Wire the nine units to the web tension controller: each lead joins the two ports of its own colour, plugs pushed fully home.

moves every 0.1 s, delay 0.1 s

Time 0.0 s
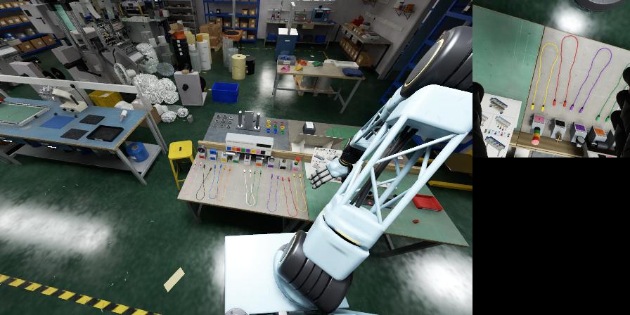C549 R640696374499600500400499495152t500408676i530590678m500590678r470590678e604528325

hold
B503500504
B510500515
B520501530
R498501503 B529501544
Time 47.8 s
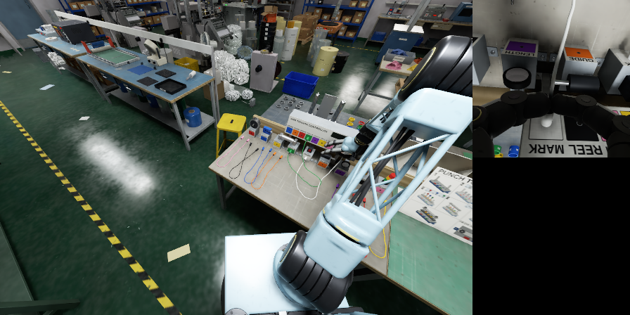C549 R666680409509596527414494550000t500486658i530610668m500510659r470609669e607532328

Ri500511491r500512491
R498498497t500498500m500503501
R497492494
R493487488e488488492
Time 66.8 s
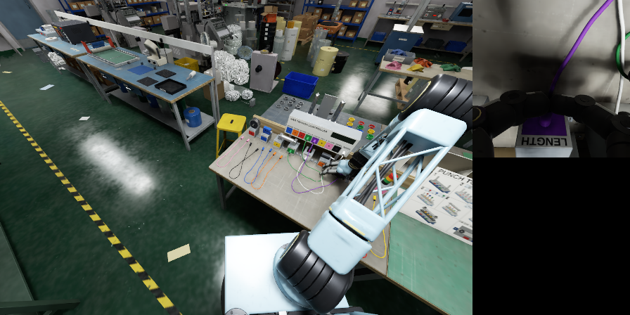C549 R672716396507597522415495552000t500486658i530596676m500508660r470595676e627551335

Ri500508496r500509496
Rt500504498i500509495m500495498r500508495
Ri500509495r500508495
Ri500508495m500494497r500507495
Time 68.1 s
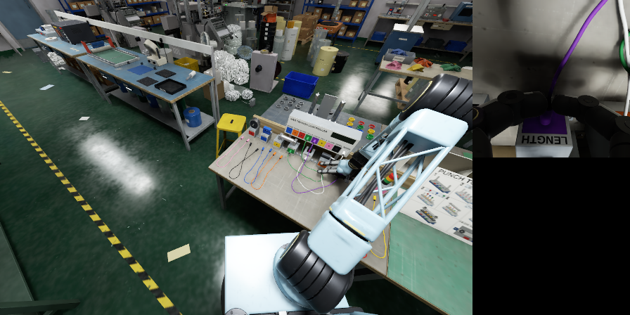C549 R672716396508597522415495552007t500483658i530616665m500513660r470621661e627550334

R498496497t500499500
R497489494
R493479489
R487471484500501500500
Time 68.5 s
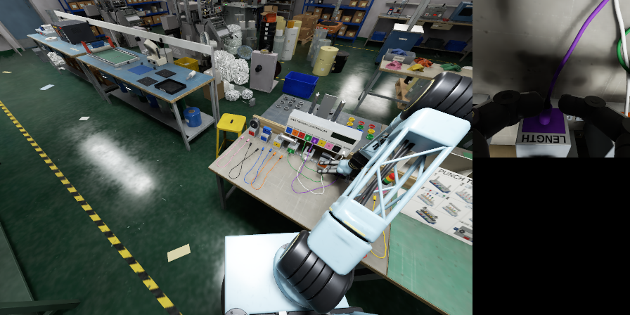C549 R671714395508597522415495552015t500480658i530616664m500518660r470624657e625548332

R482465480
R478462478499501501500
R473462482499501501500
R466466491
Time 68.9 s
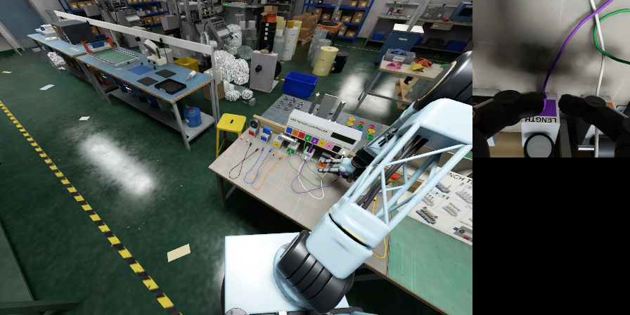C549 R664700387508597522415495553015t500480658i530616664m500518660r470624657e617535324

R460474504499501501500e460478498
R457485517499502501500
R456494527
R457498531
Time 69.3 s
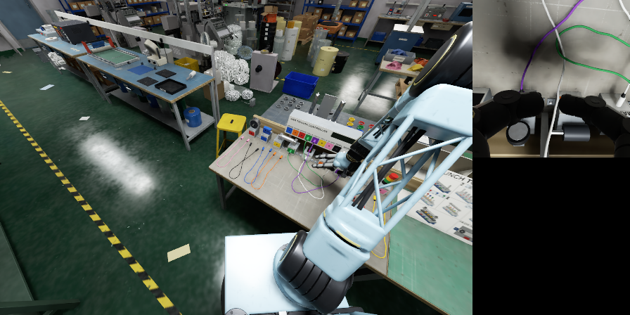C549 R648689388508597522416495554015t500480658i530616664m500518660r470624657e602525322

R458500531500501500500
R458500532
R458500532500501500500
R458500531
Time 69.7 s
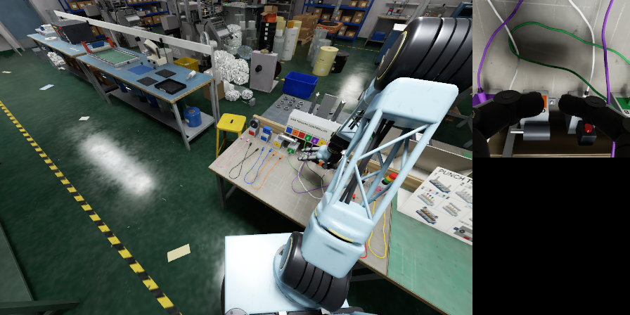C549 R628688403508597521417495556015t500480658i530616664m500518660r470624657e585526332

R458500531500501501500
R459500531
R458500531500501500500e465507519
R458500531500501500500e463508518
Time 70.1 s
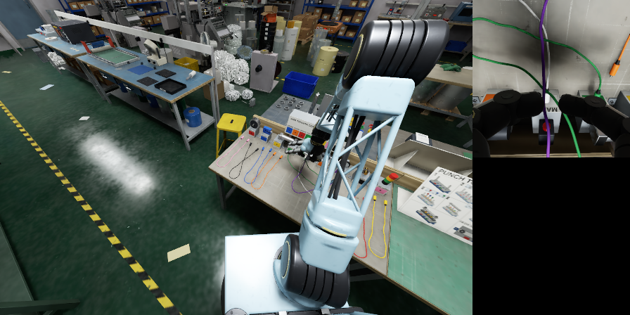C549 R612688414508597521418495557015t500480658i530616664m500518660r470624657e576527338

R457500532500501500500e466509517
R459501531
R461507531500501500500
R466518530
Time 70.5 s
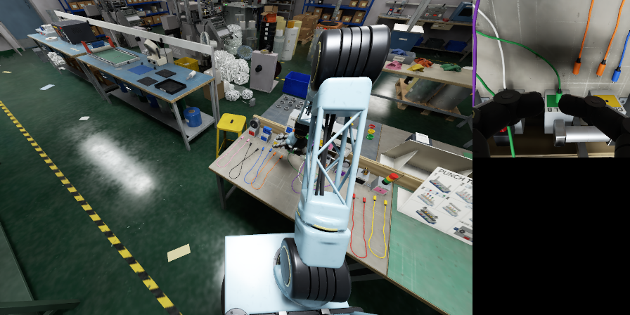C549 R592689429508598520419495558015t500480658i530616664m500518660r470624657e558533347

R476530527
R489539520
R498539512
R503531506
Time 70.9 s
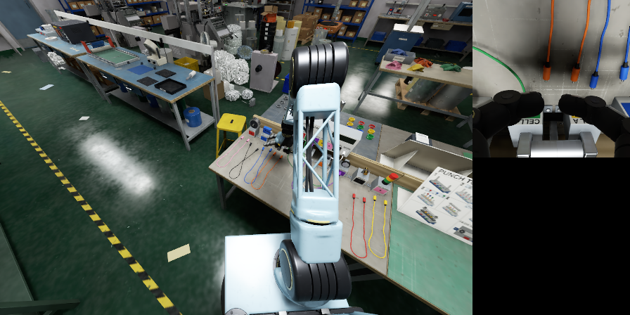C549 R584700439509598519419496559015t500480658i530617664m500518660r470624657e554542356

R504518503
R502507501
hold
hold
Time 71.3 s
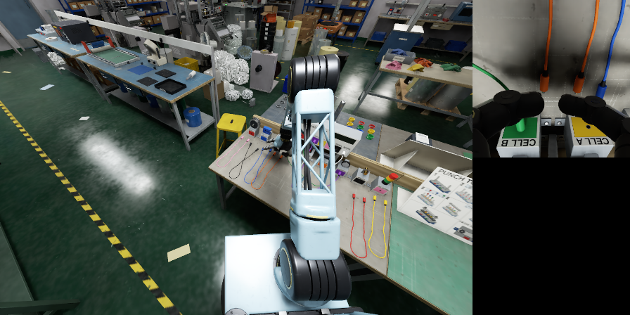C549 R585709441509598520419495559015t500480658i530617664m500518660r470624657e557548362

hold
R500506498
R501514497
R502523496500501501500
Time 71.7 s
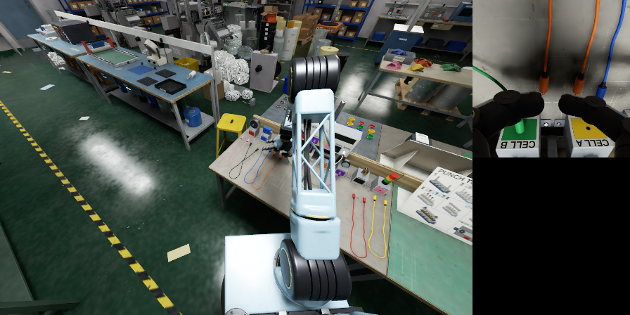C549 R585711440509598520419495559015t500480658i530617664m500518660r470624657e557548362

R503528496
R502527497
R500521499
R500515499
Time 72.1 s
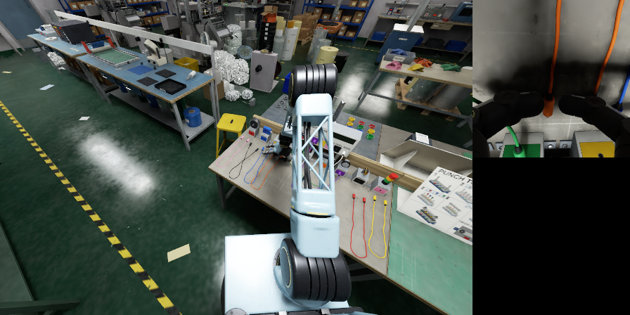C549 R586722439508598520420494560015t500480658i530617664m500518660r470624657e560554367

R500510499500500500500
R500505500
Ri500506495
Ri500506495
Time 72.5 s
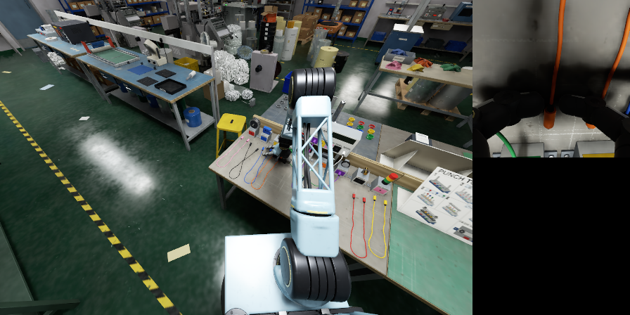C549 R586725439508598520420494560014t500480657i530617663m500518660r470624657e562557369

Ri500506494
Rt500501501i500505495m500498500
Rt500504501i500503497m500495500
Rm500495500
